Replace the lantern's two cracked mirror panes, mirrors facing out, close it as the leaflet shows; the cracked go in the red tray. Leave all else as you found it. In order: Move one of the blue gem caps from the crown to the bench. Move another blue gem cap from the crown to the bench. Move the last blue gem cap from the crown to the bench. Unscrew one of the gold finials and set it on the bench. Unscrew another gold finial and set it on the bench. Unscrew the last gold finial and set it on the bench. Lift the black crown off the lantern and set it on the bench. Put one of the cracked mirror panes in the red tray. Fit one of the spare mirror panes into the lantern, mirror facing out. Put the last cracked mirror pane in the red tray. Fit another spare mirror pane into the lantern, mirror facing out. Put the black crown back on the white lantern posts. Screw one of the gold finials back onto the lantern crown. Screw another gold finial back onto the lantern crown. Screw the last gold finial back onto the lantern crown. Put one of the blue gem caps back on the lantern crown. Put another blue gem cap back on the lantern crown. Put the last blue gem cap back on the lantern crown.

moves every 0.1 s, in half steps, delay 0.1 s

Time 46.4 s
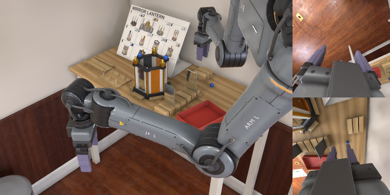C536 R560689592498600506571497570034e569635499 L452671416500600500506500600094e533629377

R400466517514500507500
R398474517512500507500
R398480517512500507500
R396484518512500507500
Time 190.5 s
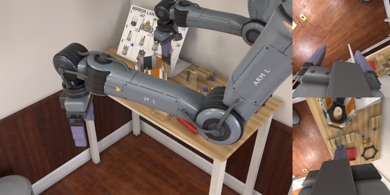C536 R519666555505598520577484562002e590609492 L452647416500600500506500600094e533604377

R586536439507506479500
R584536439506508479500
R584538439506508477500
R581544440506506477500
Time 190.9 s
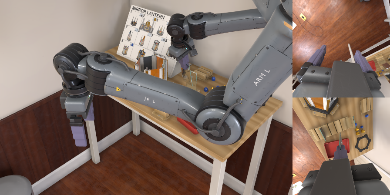C536 R538674541522594525576467556002e610600501 L452647416500600500506500600094e533604377

R577554445507506475500
R561572456510508472500
R545580469515508471500
R526570486515506476500
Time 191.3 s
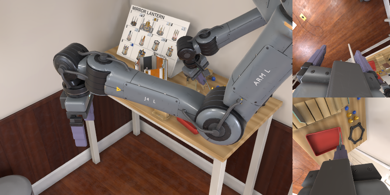C536 R555687529541586530570449549002e611596512 L452647416500600500506500600094e533604377

R514554497512502483500
R504530499505502491500
hold
hold
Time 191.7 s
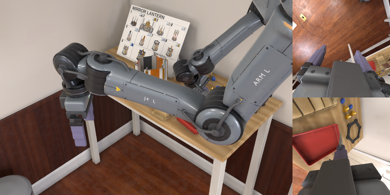C536 R558699527554576536564436542002e600601514 L452647416500600500506500600094e533604377

hold
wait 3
R499500497
hold
hold
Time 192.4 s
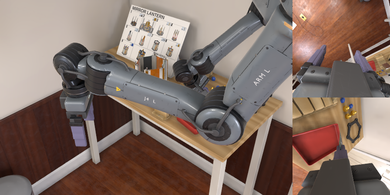C536 R558699527554577535564436542002e600601514 L452647416500600500506500600094e533604377

hold
R499518502
R497536503500498500500
R497542501
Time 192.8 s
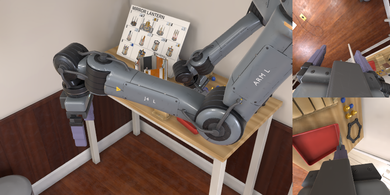C536 R558700527554577535564436542002e599602513 L452647416500600500506500600094e533604377

R497540501500500500518
R500524500
hold
hold
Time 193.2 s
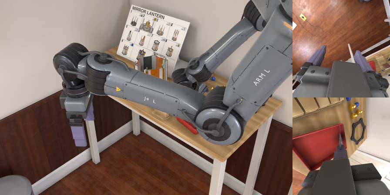C536 R558708527554576536564436542002e594604511 L452647416500600500506500600094e533604377

hold
hold
R498504499
R491518495
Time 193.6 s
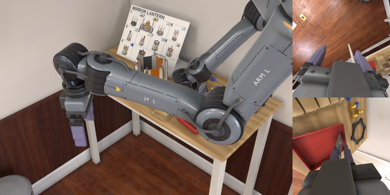C536 R558708527554577536564436543020e594604511 L452647416500600500506500600094e533604377

R481536487
R471552481
R469558480
R469552480
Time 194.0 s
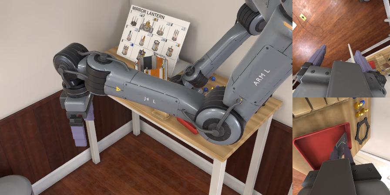C536 R554716525554576536564435542020e586607507 L452647416500600500506500600094e533604377

R471538481e441510481
R473518482
R478496486499500502508
R484464490496498505500
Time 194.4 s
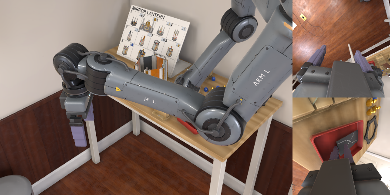C536 R548724521554576536563435542020e572610502 L452647416500600500506500600094e533605377

R492436499491496512500
R489420513486494521500
R475416521480490527500
R458422534477488530500
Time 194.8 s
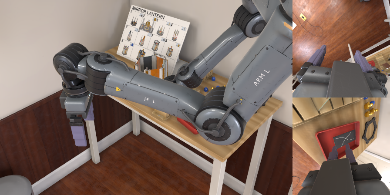C536 R544712520545583532568445548028e588607507 L452647416500600500506500600094e533605377

R448432549478488530500
R440444559479490529500
R436452564478490526500
R434458565479490524500
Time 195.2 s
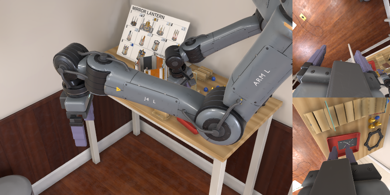C536 R534697530523595519573470562028e600604501 L452647416500600500506500600094e533605377

R439466563481492523500
R456492546482492521500
R475518523483492517500
R489518507490496509500
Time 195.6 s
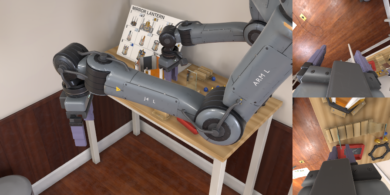C536 R521691543504600504571494570028e586610488 L452647416500600500506500600094e533605377

R497506503
hold
hold
R500516500500500500490
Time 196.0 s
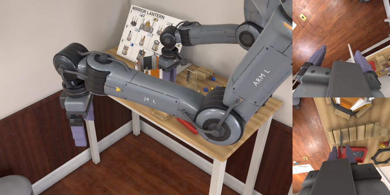C536 R519693543500600500570500571028e582610487 L452647416500600500506500600094e533605377

R502532501
R503538503502502501500
R501534503
R502520501e501498515
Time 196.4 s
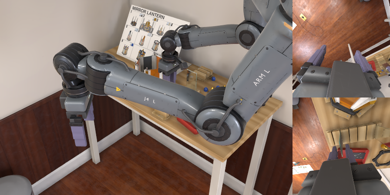C536 R520699544500600500570500571028e583610490 L452647416500600500506500600094e533605377

R500506500e501498509
Re499500502
R500500500500500500476
hold
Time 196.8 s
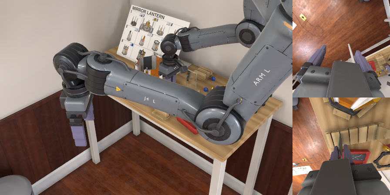C536 R520701544500600501571499571018e583610492 L452647416500600500506500600094e533604377

R500500500
hold
R500496500
R500476500
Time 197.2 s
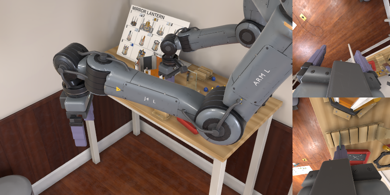C536 R520701544500600501571499571002e583610492 L452647416500600500506500600094e533604377

R500452500
R500430500
R497416501498500499500
R491406507
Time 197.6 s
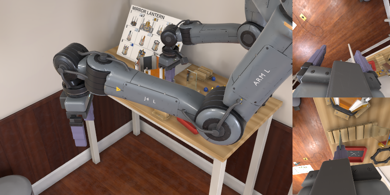C536 R520689544500600501571500571002e583610487 L452647416500600500506500600094e533604377

R481400517500500500500
R469404533505500504500
R455414548510500508500
R443428563513500511500
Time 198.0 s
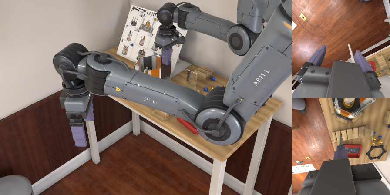C536 R515668549497600503571500571002e574611480 L452647416500600500506500600094e533604377

R434440572512500513500
R431446573509500510500
R432452571
R435474568497500497500
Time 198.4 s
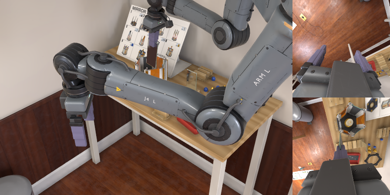C536 R501655564490599510571500571002e563611489 L452647416500600500506500600094e533605377

R441496564489500490500
R464522542
R483540517
R500538500500502500500
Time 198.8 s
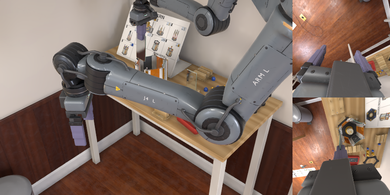C536 R490656576495600505571500571002e551606506 L452647416500600500506500600094e533605377

R500516500
R499502502
hold
hold
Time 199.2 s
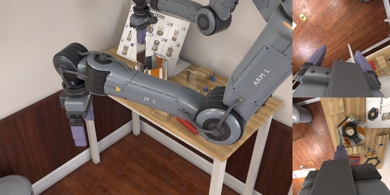C536 R490660576495600505571500570002e552606508 L452647416500600500506500600094e533604377

hold
R500514500
R500528500
R501526498
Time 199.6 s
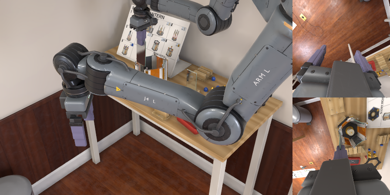C536 R490662576495600505571500570002e553606508 L452647416500600500506500600094e533604377

R501516498
R503510497
R503506499498500499500
R497506503493500495500
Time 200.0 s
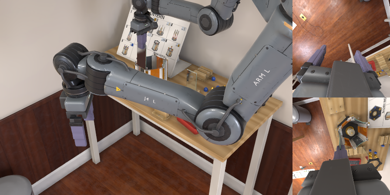C536 R490666575495600505571500570002e554606508 L452647416500600500506500600094e533604377

R490504509491500490500
R494504506
R497500501499500497500
R500500500
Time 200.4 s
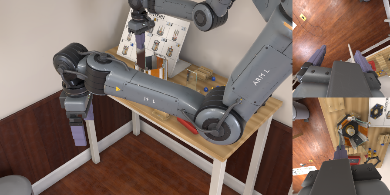C536 R489667577500600500571500570002e550604512 L452647416500600500506500600094e533604377

hold
R499502502
R500520500
R500542500
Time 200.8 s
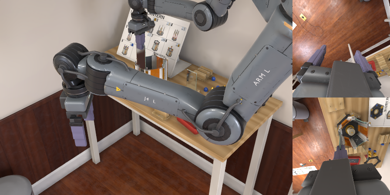C536 R489667577500600500571500570002e550604512 L452647416500600500506500600094e533604377

R500560500
R500570500
R500574500
R500574500
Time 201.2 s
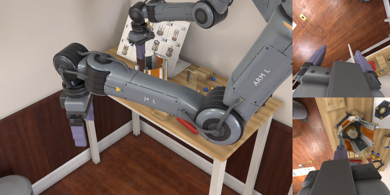C536 R489681577500600500571500570002e551603516 L452647416500600500506500600094e533604377

R500568500
R500556500
R500542500
R498526499
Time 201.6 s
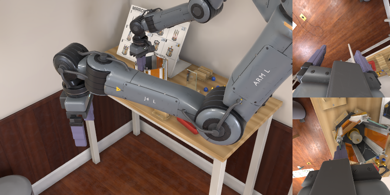C536 R489696577500600500571500570002e548600521 L452647416500600500506500600094e533604377

R499512502
hold
hold
hold
R501502498500500500516
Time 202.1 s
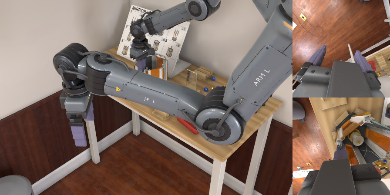C536 R489698577500600501571500570002e545598523 L452647416500600500506500600094e533604377

hold
hold
hold
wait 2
R500486500
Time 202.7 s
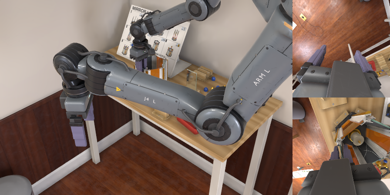C536 R489698577500600500571500570018e546598523 L452647416500600500506500600094e533604377

R500462500
R506440502500516500500
R521418507500548500503
R548422513498570499500
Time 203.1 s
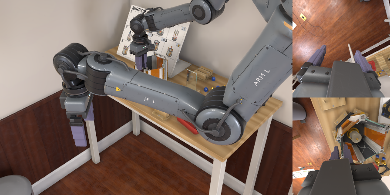C536 R489690577500600501575500567018e549601519 L452647416500600500506500600094e533604377

R578446520498578499500
R596476524500578500500
R599500525500578500500
R580522520498570499500
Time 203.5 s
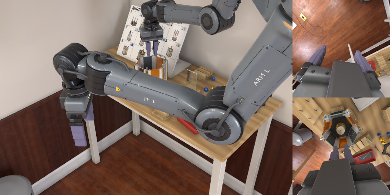C536 R504678581499600500599501517021e557607509 L452647416500600500506500600094e533604377

R545540512501554498500
R518540504501536498500
R506522502
R501506503
